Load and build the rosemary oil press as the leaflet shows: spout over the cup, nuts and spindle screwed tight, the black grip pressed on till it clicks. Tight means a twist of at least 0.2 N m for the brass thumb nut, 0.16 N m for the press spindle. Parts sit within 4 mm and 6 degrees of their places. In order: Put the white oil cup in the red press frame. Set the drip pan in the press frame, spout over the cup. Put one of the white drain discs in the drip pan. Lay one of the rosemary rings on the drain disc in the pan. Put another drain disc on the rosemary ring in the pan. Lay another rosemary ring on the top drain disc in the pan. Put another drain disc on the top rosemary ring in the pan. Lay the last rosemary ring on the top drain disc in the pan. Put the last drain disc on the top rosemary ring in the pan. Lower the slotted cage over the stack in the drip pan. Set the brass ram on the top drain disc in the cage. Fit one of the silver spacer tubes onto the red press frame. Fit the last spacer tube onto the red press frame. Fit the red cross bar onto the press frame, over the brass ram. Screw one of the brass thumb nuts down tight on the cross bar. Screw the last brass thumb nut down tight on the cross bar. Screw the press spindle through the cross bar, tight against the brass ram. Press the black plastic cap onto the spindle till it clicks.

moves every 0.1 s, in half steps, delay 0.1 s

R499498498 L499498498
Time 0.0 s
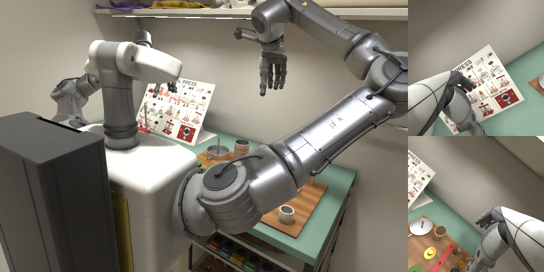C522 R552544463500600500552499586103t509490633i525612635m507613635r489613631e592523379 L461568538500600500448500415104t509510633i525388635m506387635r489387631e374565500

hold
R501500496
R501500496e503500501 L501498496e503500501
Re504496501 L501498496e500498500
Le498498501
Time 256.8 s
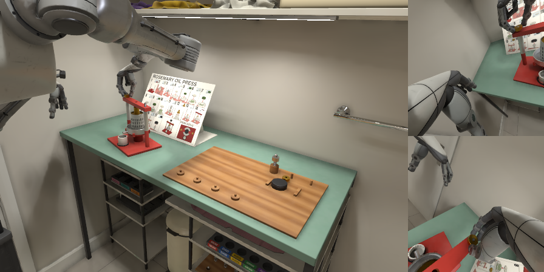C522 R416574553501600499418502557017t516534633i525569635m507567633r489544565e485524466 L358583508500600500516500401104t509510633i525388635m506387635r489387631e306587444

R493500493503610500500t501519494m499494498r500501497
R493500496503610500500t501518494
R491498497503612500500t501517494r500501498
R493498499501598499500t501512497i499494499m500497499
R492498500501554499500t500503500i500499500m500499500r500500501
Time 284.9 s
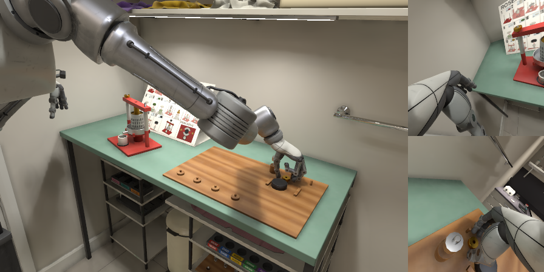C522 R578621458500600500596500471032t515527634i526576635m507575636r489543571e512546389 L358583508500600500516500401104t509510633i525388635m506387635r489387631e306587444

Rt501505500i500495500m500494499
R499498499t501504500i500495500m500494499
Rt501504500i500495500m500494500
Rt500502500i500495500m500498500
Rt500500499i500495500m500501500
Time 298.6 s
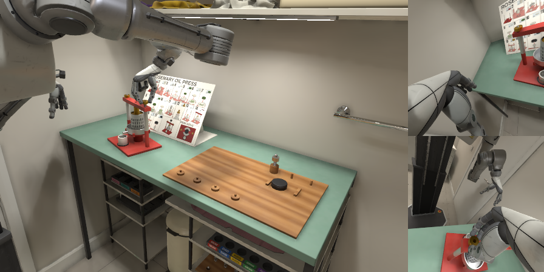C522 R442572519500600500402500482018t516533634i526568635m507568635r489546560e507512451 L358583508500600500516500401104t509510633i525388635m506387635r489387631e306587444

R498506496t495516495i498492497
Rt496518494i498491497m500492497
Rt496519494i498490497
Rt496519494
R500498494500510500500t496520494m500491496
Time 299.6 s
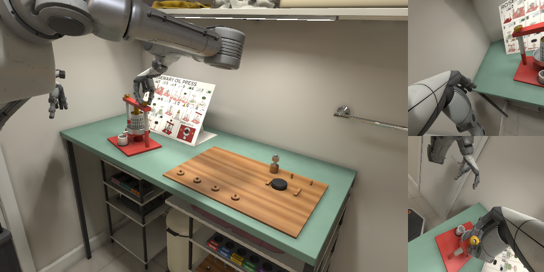C522 R442573519501600499415502552017t516534634i526568635m506568635r489546560e515514438 L358583508500600500516500401104t509510633i525388635m506387635r489387631e306587444

R496500496501606501500t496520493m500489495
R496498496503608500500t496520493
R496498496503612500500t496520493
R496498496504612498500t496520493
R496498499503606497500t496516495i498490497m500491496
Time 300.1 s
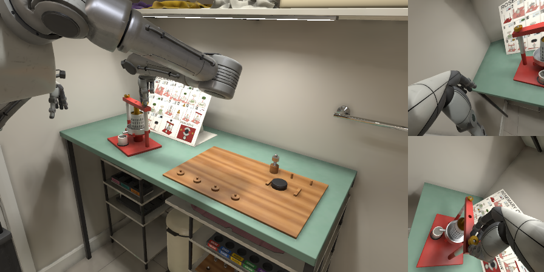C522 R442573519499600500497500600017t516534634i526568635m507568635r489546560e508536434 L358583508500600500516500401104t509510633i525388635m506387635r489387631e306587444

R496498499501568499500t498506499i499496499m500497499
R497496497501518499500t500500499i500501500m500501500
R498496496499460499500t500500499
R498494496499416499500i500501500m500501500
R500494497500396500500t500499500i500501500
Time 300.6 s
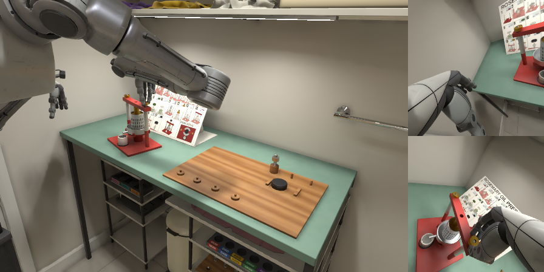C522 R442573519500600499506501600021t516532633i527570635m507570636r489546560e504540436 L358583508500600500516500401104t509510633i525388635m506387635r489387631e306587444

R500492497500390503500t500498501i500502500m500502500
R499492499502392504500m500501499
R499494499502394504500t500499500
R500496500500398503500r500500501
R501496501500398503500m500501500r500499502
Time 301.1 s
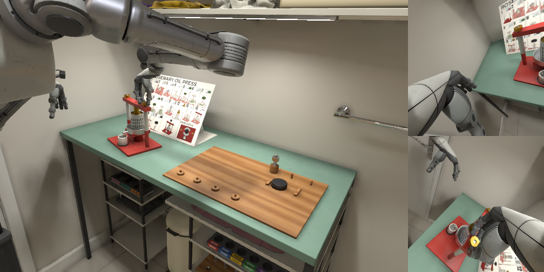C522 R442573519502600500415501552024t515531634i527572635m507572635r489546560e516512438 L358583508500600500516500401104t509510633i525388635m506387635r489387631e306587444

R497496500497394503500
R496496499497392503500t500499500i499499500r500498506
R494496497497426503500t500502501i499496500m500496500r500498510
R494498497499472501500t500503500i499498500m500498500r500499508
R498500496499530499500t501511497i499495498m500495498r500500502
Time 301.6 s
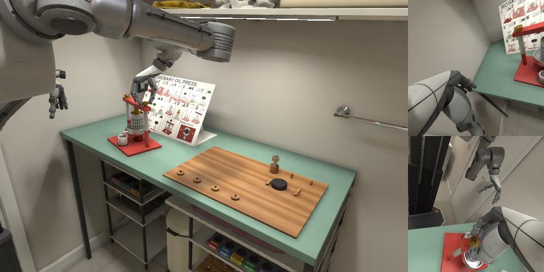C522 R442573519500600500401500484022t515531634i526569635m507570635r489543570e508510451 L358583508500600500516500401104t509510633i525388635m506387635r489387631e306587444

R501500496499578499500t501517495i499493498m500493497r500500497
R501500496500602500500t501516495r500500497
R497500494501604501500t501518494i499490497m500493497r500500497e535520434
R496500493501602501500t501518494r500500497e515566437
R496498496501604501500t501518494i498488496m499492497e497594448
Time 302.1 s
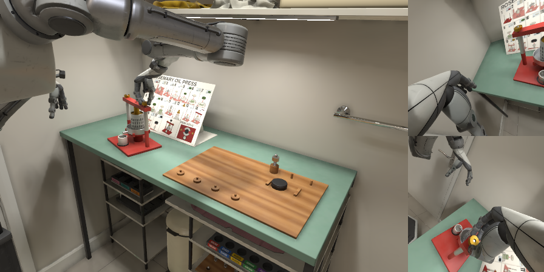C522 R442573519501600499422501563018t516534633i526569635m507568634r489544566e516515436 L358583508500600500516500401104t509510633i525388635m506387635r489387631e306587444

R496500496503606500500t501518495i498489497r500501497
R494500497503610500500t501518495r500501497
R494498497501612499500t501517495i498490497m500494498r500501497
R494500497501612499500t501515495
R496500499503592497500t500512496i499492498m500495499r500501498e439550544
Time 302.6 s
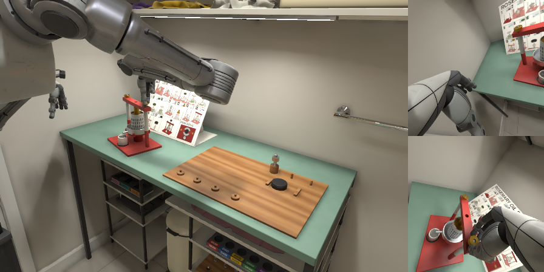C522 R442573519499600499511501599017t516534634i526569635m506568634r489545562e505539435 L358583508500600500516500401104t509510633i525388635m506387635r489387631e306587444

R496498499501550496500t500510497i499493498m500496499
R497498497500516497500t500510497m500497499r500502499
Rt500509497
Rt500508498i499494498m500498499
R499498499500498500500t500505499i499496499m500498499
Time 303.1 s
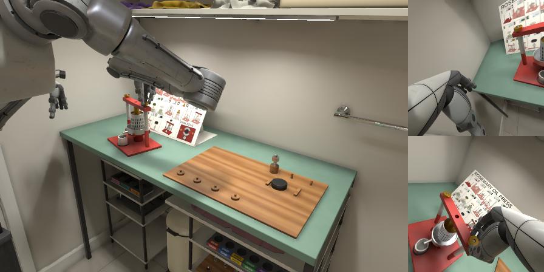C522 R442573519500600500532500595018t516534634i526569635m507568634r489547560e501541439 L358583508500600500516500401104t509510633i525388635m506387635r489387631e306587444

R497498500500494500500t500501500i500499500m500499500r500499500
R497496500500472500500t500499500i500501500m500501500
R499496499500432500500e549452472
R500494497500402500500i500501500m500501500
R500494497500392503500t500499500i500502500m500501500
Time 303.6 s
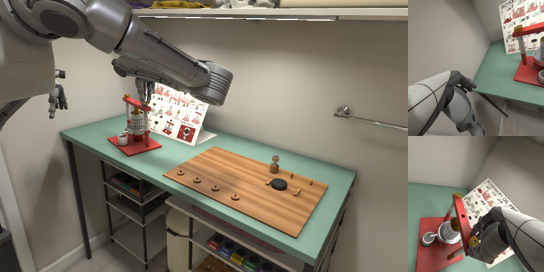C522 R442573519501600500499501600022t515531634i526570635m506570635r489546560e506537436 L358583508500600500516500401104t509510633i525388635m506387635r489387631e306587444

R501494499500390503500
R503494500500392503500m500501500
R503494500500396503500e514388541
R501496501500400503500
R500496500499400504500
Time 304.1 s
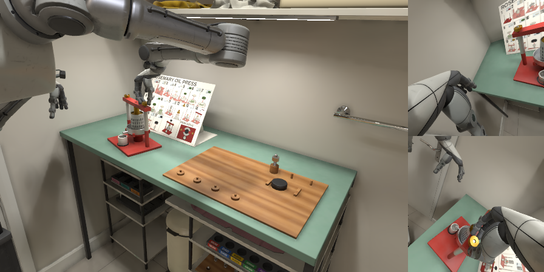C522 R442573519502600500411502546024t515531634i526571635m506571635r489546560e515507440 L358583508500600500516500401104t509510633i525388635m506387635r489387631e306586444

R496498499497394503500t500499500r500498505
R496496499497400503500t500502500i500499500m500499500r500497511
R494498497497442503500t500501500i499500500m500501500r500498510
R497500497499494501500t500507499i499497500m500498500r500500505
R500500494499550499500t501515496i499494498m500494498r500501498
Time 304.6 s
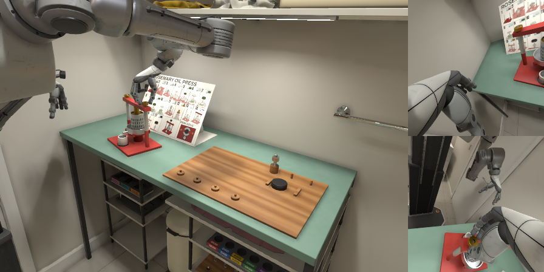C522 R442573520499600500401499485024t515530634i525571635m506571635r489543570e508507452 L358583508500600500516500401104t509510633i525388635m506387635r489387631e306586444

R501502496500590497500t502523492i499490497m500490496r500500497
R501500496500602500500t502521493r500500497
R497500494501598501500t501520493i498490497m500492497r500500497e529530440
R493500496501600501500t501518494i498489497r500500497e511582442
R493498496501608501500t501519494r500500497e493610449
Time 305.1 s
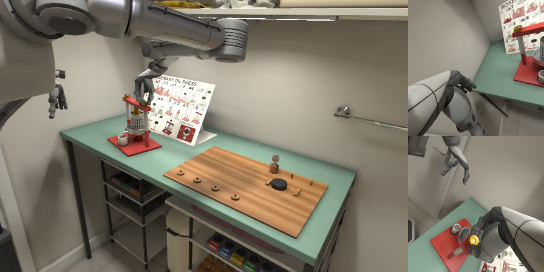C522 R442573519501600499426501567017t516535633i525569635m507568634r489544566e516513436 L358583508500600500516500401104t509510633i525388635m506387635r489387631e306587444

R494500497503612500500t501519494m500493498r500501497e472612471
R494500497503612500500t501518494i499491498r500501497
R493500499501612499500t501516495i499492498m500494498r500501497
R494500500500610497500t501513496i499493498m500495498
R494498500501572496500t500506498i499497499m500498499r500500501
